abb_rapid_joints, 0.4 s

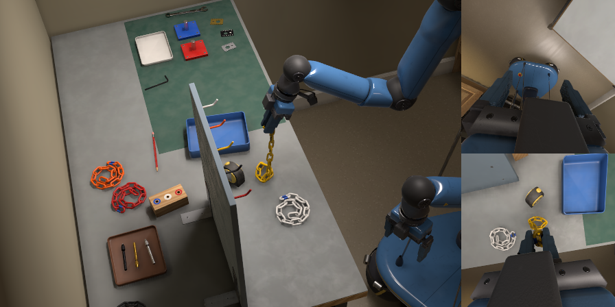R joints 39 10 110 3 -97 -12, 459 -509 212, 33 -20 -92, -45 -89 3, 19. L joints -28 14 98 0 -112 28, 461 9 163, 0 0 -100, 0 -100 0, 94. Torso joints 759. Base. Camera 1322 465 1626, -38 -52 -76, -75 66 -7
T_ROB_R: MoveAbsJ [39.3,9.9,109.8,3.3,-97.1,-11.6], vmax, fine, tool0;
T_ROB_R: g_MoveTo 19.1;
T_ROB_L: MoveAbsJ [-28.4,14.3,97.9,0.0,-112.2,28.4], vmax, fine, tool0;
T_ROB_L: g_MoveTo 94.0;
Set_torso [759.3];
Set_base [0.0,0.0,0.0];

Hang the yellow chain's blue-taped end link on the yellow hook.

T_ROB_R: MoveAbsJ [36.1,6.2,130.5,0.3,-93.7,-7.3], vmax, fine, tool0;
T_ROB_R: g_MoveTo 16.4;
